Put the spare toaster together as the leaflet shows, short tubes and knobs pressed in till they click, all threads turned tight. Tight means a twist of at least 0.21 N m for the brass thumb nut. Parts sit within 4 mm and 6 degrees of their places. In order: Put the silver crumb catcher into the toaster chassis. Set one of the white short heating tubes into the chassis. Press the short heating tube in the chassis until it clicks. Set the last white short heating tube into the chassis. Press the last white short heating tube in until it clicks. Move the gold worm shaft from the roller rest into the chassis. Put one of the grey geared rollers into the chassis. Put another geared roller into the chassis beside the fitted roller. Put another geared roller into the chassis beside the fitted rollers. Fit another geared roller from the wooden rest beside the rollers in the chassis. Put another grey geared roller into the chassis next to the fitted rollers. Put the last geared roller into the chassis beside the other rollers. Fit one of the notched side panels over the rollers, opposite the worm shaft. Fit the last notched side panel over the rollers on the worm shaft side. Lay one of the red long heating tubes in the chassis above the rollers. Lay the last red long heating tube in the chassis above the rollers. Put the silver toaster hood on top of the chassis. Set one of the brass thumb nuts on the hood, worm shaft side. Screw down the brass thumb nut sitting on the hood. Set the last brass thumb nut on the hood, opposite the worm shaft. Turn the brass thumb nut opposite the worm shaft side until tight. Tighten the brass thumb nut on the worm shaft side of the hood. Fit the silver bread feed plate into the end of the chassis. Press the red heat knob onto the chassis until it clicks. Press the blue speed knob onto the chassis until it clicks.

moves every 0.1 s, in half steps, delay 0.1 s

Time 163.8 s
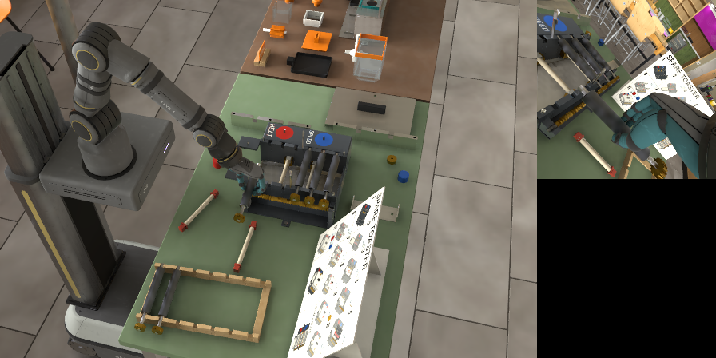C550 R482816512491600498597508476017t513524605i517553605m503553605e401719533

R601510642496502490500
R594524634496502490500
R576550609496502492500
R555570579498502494500
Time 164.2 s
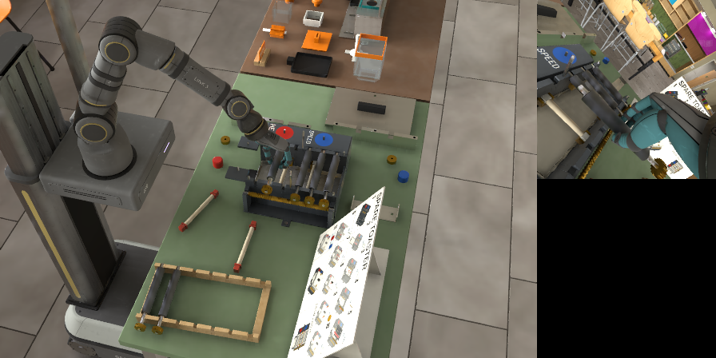C550 R499818535496600496597503475017t513524605i517553605m503553605e413723543

R531578547
R514570522
R504546506500500498500
hold
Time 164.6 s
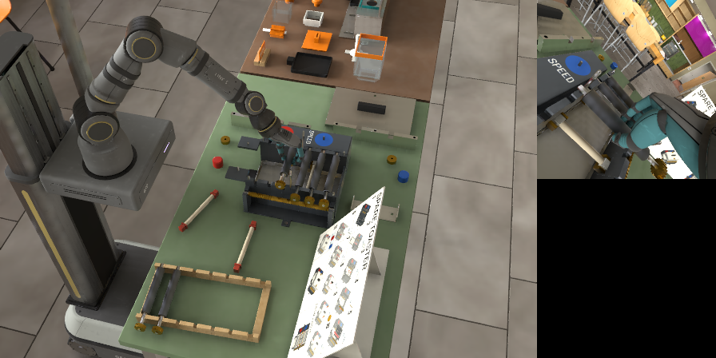C550 R507830546498600495597501474017t513524605i517553605m503553605e423732555

hold
hold
hold
hold
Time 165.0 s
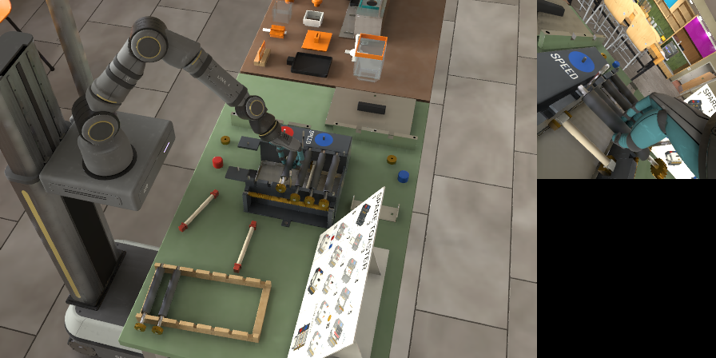C550 R507832546499600495597500474017t513524605i517553605m503553605e424732556

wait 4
R500502498498500500500
R498508498496502502500
R498512500494502502500
R498512500494502502500
R500512502492502502500
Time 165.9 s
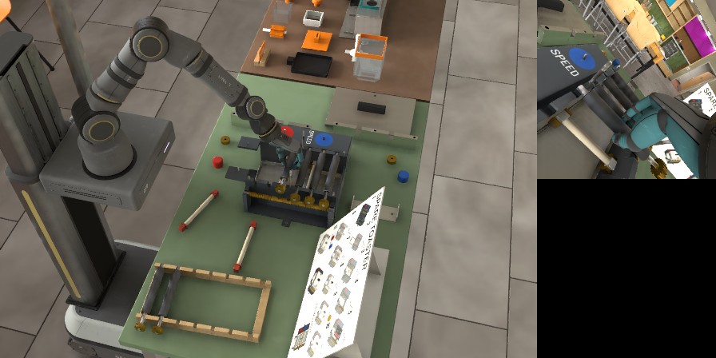C550 R506834546498600492596500473017t513524605i517553605m503553605e424733559

R500512498
R500514500
R500512500
R500512502
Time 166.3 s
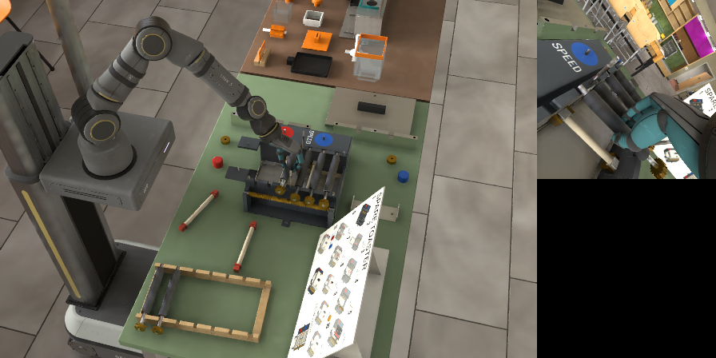C550 R506836546497599489596500473017t513524605i517553605m503553605e425735561

R500512504
R502510504502500498500
R500510500504500498500
R500510498508500498500
